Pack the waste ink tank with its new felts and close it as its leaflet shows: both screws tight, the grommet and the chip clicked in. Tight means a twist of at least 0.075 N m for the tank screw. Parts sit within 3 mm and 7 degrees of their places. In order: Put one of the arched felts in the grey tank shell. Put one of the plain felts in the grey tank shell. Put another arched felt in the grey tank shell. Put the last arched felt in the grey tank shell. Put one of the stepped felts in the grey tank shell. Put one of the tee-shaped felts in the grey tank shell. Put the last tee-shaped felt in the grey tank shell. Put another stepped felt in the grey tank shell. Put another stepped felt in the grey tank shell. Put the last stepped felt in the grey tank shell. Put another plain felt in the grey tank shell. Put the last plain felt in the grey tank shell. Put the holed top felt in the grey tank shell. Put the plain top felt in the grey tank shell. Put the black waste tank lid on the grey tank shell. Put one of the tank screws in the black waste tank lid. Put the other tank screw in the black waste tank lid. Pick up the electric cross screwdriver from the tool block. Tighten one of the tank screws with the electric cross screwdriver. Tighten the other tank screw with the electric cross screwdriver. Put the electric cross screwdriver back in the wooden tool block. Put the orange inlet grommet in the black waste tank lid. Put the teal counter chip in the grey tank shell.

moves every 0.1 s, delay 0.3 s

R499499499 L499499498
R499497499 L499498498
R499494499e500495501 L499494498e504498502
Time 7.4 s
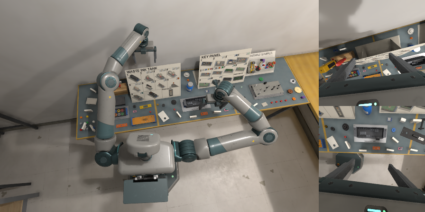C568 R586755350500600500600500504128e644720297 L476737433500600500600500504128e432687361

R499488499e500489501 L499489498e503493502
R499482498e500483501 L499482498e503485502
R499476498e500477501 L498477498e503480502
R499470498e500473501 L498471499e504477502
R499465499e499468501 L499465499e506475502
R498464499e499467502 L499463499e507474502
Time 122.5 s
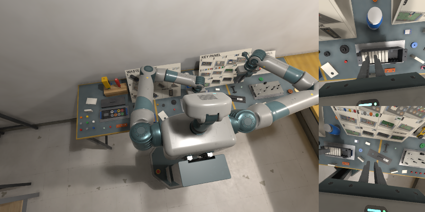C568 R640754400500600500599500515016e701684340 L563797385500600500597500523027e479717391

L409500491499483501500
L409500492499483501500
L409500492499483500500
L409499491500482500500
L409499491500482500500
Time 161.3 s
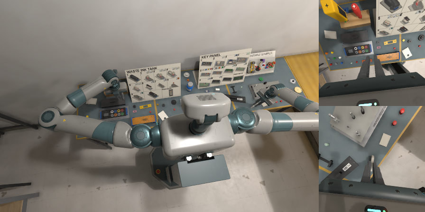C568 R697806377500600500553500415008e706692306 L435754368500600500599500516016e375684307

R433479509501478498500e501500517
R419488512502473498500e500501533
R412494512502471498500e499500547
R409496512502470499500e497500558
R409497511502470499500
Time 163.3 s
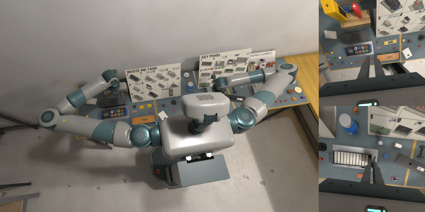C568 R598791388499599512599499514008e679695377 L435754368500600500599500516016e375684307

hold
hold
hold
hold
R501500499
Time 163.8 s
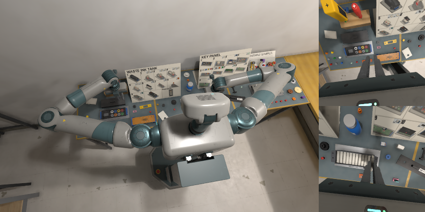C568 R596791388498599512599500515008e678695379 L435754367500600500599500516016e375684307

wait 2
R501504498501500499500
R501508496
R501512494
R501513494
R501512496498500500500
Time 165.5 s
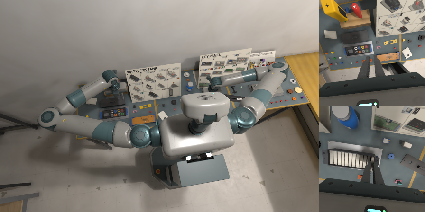C568 R597802388501600501599499515008e674700382 L435754368500600500599500515016e375684307

R501500500500500500510
R501500500500500500508
hold
hold
R500495499
R500488499
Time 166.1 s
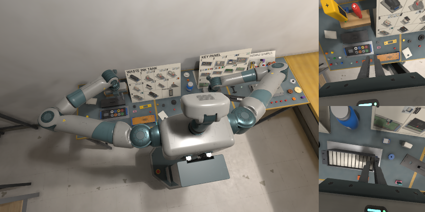C568 R597803388501600501599499515016e673700382 L435754368500600500599500516016e375684307

R495483497500499500500
R487483494500498500500e490491511
R471488488500496500500e474496525
R451492482500493500500e454505539
R434497476499490500540e432515549
R422498471499488500540e417519553
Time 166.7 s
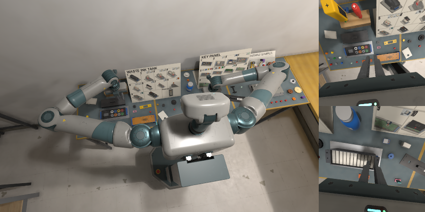C568 R595799387501600501599499516016e673698383 L435754368500600500599500516016e375684307

R417499468499487500536e405522550
R415499467500487500500e398521544
R415499467500487501500e394520534
R415499467500487501500
R415499467499487501500
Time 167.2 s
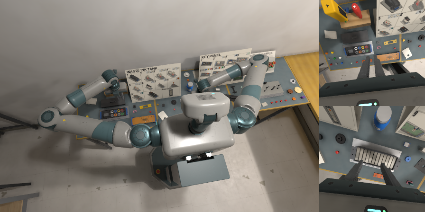C568 R571797379501600501596499529070e647703401 L435754368500600500599500516016e375684307

R415499468499487501500
R417499469499488501500
R421499470500488501500
R433498474500490501500
R449498480500492501500
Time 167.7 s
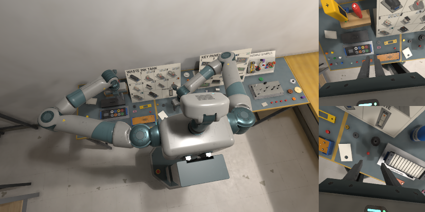C568 R536797366501600501589499545070e604710411 L435754368500600500599500516016e375684307

R468498486500495501500
hold
hold
R500500499
L501499499
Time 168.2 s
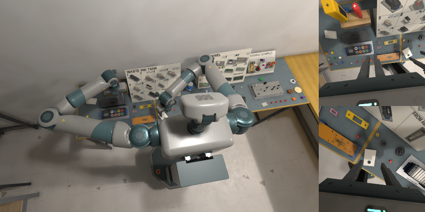C568 R510797356501600500582499557070e575713408 L434754367500600500599500516016e375684307

hold
R501500499
R501506500
R501513500
R501527500
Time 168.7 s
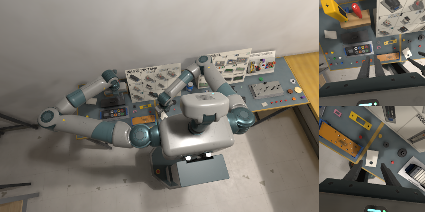C568 R509797356500600500582500557070e574713407 L435754368500600500599500515016e375684307

R501537499
R501540499
R501537499
R501528500
R501519500
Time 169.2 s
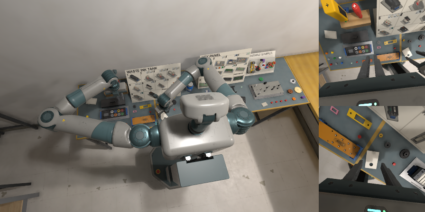C568 R509804356500600500582500558070e574718406 L435754367500600500599500516016e375684307

R501511499
hold
hold
hold
R501499500500500500460
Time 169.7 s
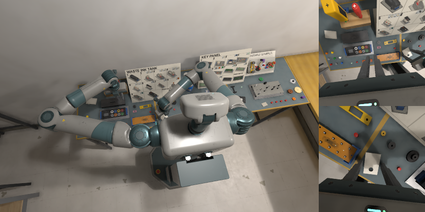C568 R509815356500600500582500558070e575725404 L435754367500600500599500516016e375684307

R501499499500500500460
R501499500500500500460
R501499499500500500490
R501499499500500500490
R501499499500500501490
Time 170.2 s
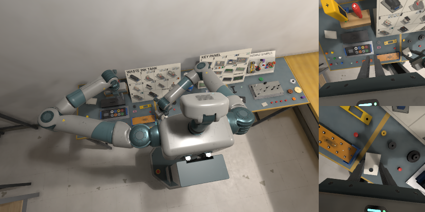C568 R509816356500600500582500558051e575725404 L435754367500600500599500516016e375684307

R501499499500500501490
R501499500500500500490
R501499499500500500490
R501499499500500500490
hold
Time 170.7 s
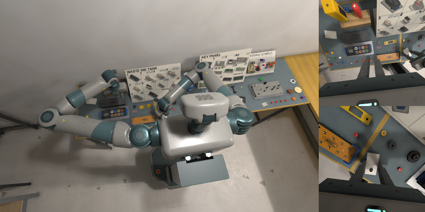C568 R509816356500600500582500558043e575725404 L435754367500600500599500516016e375684307

hold
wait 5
R502491499
R502481499
R504466501500502500500
R508456502500506500500
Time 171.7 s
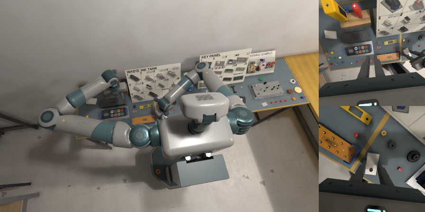C568 R509815356500600500582500558042e575725404 L435754367500600500599500516016e375684307

R520457508500519500500
R533465514500532500500
R546478520500545500500
R553487524500552500500
R557493525500556499500
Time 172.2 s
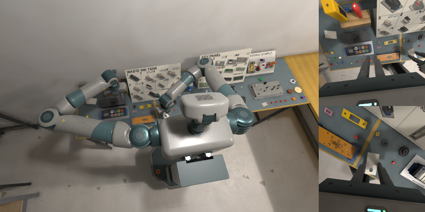C568 R512802357500600500588500548042e577718407 L434754367500600500599500516016e375684307

R557495525500557499500e573506497
R555497524500554499500
R551498522500551500500
R544498519500544500500
R538499516500538500500
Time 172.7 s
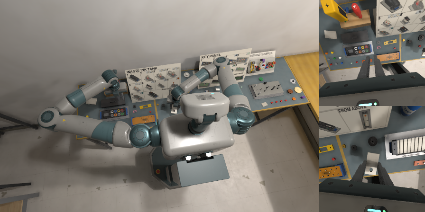C568 R533797367500600500598500478042e603719409 L435754368500600500599500515016e375684307

R534499515500534500500
R533500515500533500500
R534501515501534500500
R535502515501534500500
R534503514501533499500
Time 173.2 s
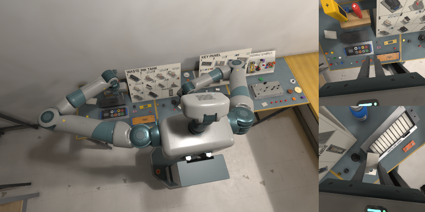C568 R549797375500600500569500428042e627721404 L435754367500600500599500516016e375684307

R532503513500530499500e536499484
R527503511500526500500e529497486
R522503509500521500500
R514501505500514500500
hold
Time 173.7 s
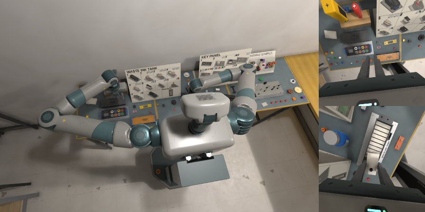C568 R562798381500600500531500405042e643723397 L435754367500600500599500515016e375684307

hold
R501500500
hold
hold
R502503499501500497500
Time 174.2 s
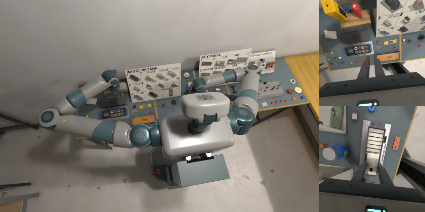C568 R566798383500600500515500401042e650722394 L435754367500600500599500516016e375684307

R502507499501500493500
R502510499501500493500
R501510500501500495500
R500507499
R499504499501500501500
R499502498500500505500
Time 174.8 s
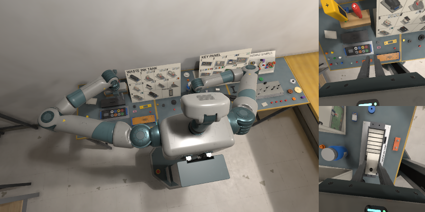C568 R566800383505600500515500401042e646723396 L435754367500600500599500516016e375684307

R500501499499500508500
hold
hold
hold
hold
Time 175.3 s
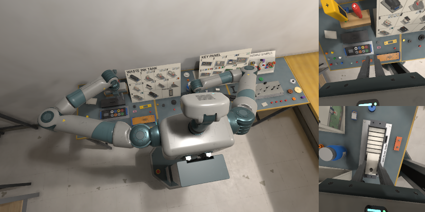C568 R566802383503600501515500401042e647724395 L435754368500600500599500515016e375684307

R501500499500500500519 L493503501500497500540
L484508504500492500540
L467517509500484500537
L451526514500476500500
L436534518500469500500
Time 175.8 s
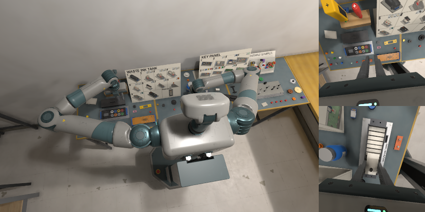C568 R566803383500600500515500401056e649724393 L434754368500600500599500516033e375684307

R501498499 L427538521501465500500
R501492499 L423540522501463500500
R503483500 L421541523501462501500
R514471503 L421541523500462501500
R529462507 L421541523500461501500
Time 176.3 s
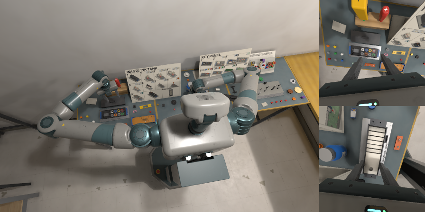C568 R566803383500600500515500401061e650724393 L415765373501600499589499546070e374688300

R546454511 L422540523501461501500e503509522
R559448513 L423540523501462502500e505510527
R566445514 L426538522501464502500e506511534
R568444514 L431535520501466502500
R568444515e558455449 L444528517501473502500
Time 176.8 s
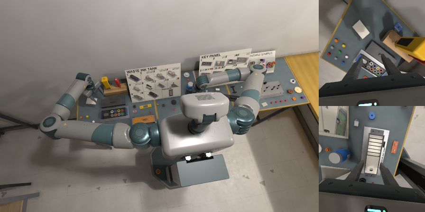C568 R573792385500600500515500401061e657716391 L383782383502600499553500585070e374692301

R568443515 L460519513501480502500
R566445515 L478510507
R561451513 L491504503501495501500
R549461509
R534472506
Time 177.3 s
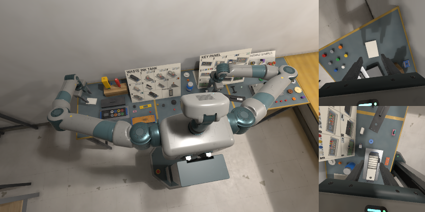C568 R599770392500600500515500401061e682697373 L357796390501600499513500599070e377696313

R520484504
hold
hold
hold
hold
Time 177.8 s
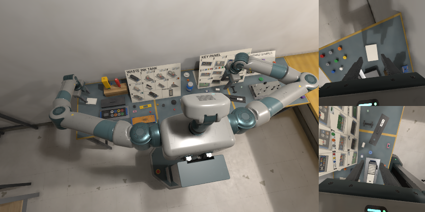C568 R617755396499600500515500401061e693690357 L355797391500600500508500600070e377697315

hold
hold
hold
L501498499
hold
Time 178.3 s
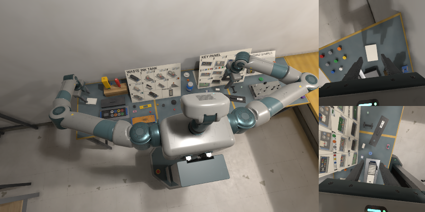C568 R618754396500600500515500401061e693689357 L355797391500600500508500600070e377697315

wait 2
L501505499
L502513499
L502527499
L502538499
L501540499
L501537499
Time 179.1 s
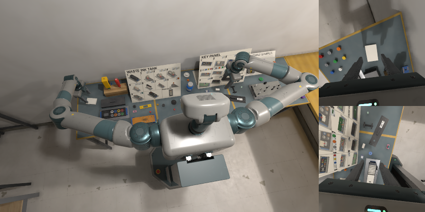C568 R618754396500600500515500401061e693689357 L355799391500600500508500600070e377698315

L500528499
L500519499
L501510499
hold
hold
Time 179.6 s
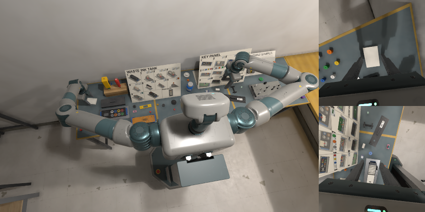C568 R618754396500600500515500401061e693689357 L355814391501600500508500600070e379705320

hold
L500499499500499500460
L500499499500499500460
L500499499500500500460
L501499500500500500490
L501499499500500501490
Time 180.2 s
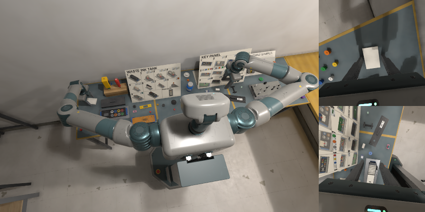C568 R618754396500600500515500401061e693689357 L356816391500600500508500600065e380706321

L501499499500500501490
L501499499500500500490
L501499499500500500490
L501499499500500500490
L501499499500500500490
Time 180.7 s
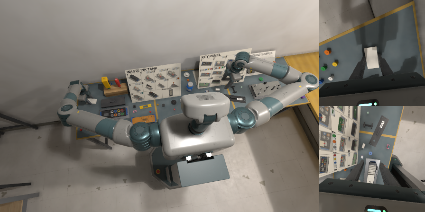C568 R618754396500600500515500401061e693689357 L355816391500600500508500600045e380706321

hold
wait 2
R507499500 L500491499
R515499501 L501480499
R531499503 L504462499
R546500505 L511447497
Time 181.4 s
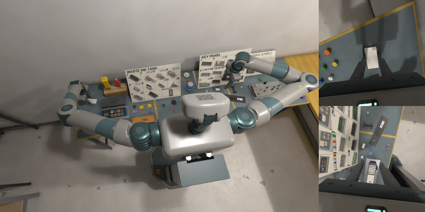C568 R618754396500600500515500401061e693689357 L356816391500600500508500600042e380706321

R561500507 L531442494500499500500
R571500509 L552446490
R571499509 L569455489500498500500
R566500509 L574464488
R551499507 L567474489500498499500e497489490
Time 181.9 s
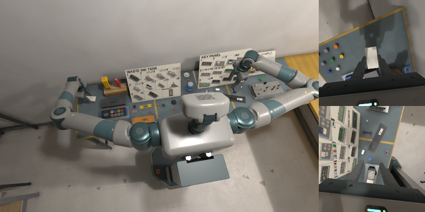C568 R633754398500600500515500401061e698689347 L360800390500600500507500600042e377699314

R536499505 L559484491
R519499502 L558492493499498498500
L565496495499498499500
L576497496499498499500
L584496497500498499500
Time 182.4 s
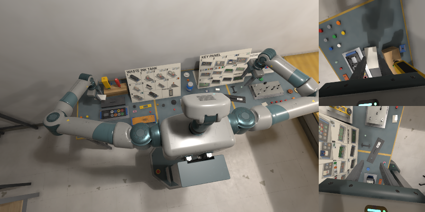C568 R655754402499600500515500401061e703688332 L387787387499600501505499600042e375693306

L589496498500497499500e510501538
L589496498e513502544
L583497499500497499500
L574498498
R500499499 L563499498500498499500
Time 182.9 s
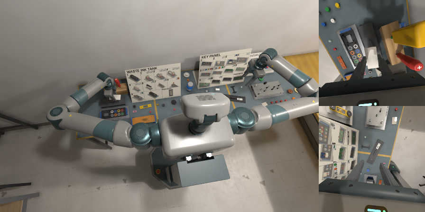C568 R656754402500600500515500401061e703688331 L418786386500600500502500600042e376694313

L558499498
L564502498500498500500
L574504499500498500500e532510558
L584506499500498500500
L588506499500498499500
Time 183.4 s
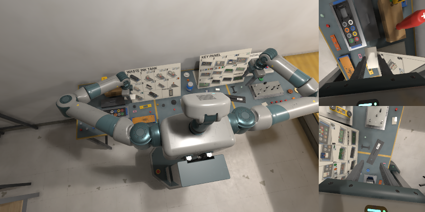C568 R656754402500600500515500401061e703687331 L446786386500600500499500600042e382696330

L590506498500498499500
L590507498500497499500e563520565
L590507498500497499500e569519562
L590507498
L590507498500498499500
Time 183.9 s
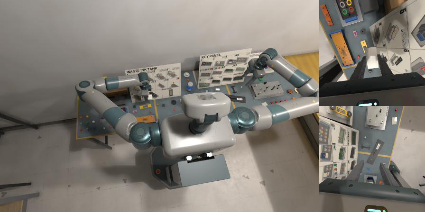C568 R656754402500600500515500401061e703688331 L479788386500600500496500600042e399702355

L590507498500498499500
L590507498501497499500
L589506498501497499500e588516533
L590506498501497499500
L590506498
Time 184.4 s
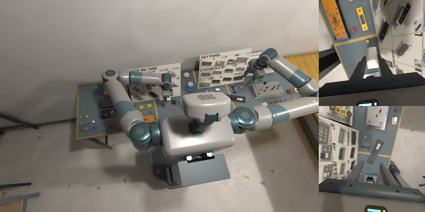C568 R657754402500600500515500401061e703688331 L515791387500600499492501600042e428710379

L590507498500498499500
L589507498501497499500
L587506499501497499500
L582506499501497499500
L570506499
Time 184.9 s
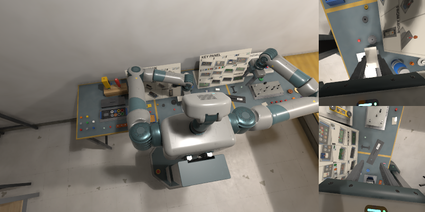C568 R657754402500600500515500401061e703688331 L552795386500600499489501599042e464716390

L557505499
L542504499501499499500
L531503499
L519502499
hold
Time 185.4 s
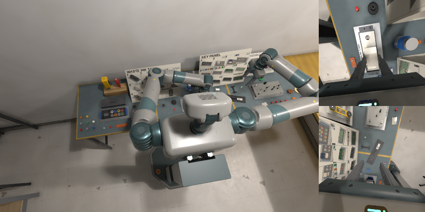C568 R657754402500600500515500401061e703688331 L581797386500600499485501599042e495720389

hold
hold
hold
hold
hold
R498499499 L498499499
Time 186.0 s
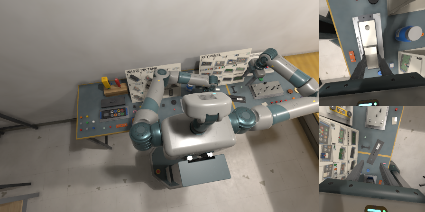C568 R656754402500600500515500401061e703688331 L588798387500600500485500599042e503721387

R497498498 L497499499
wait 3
R499499499
hold
L499500499500500501500
L499503499500500504500
L498506498499500508500
L499509498499500508500
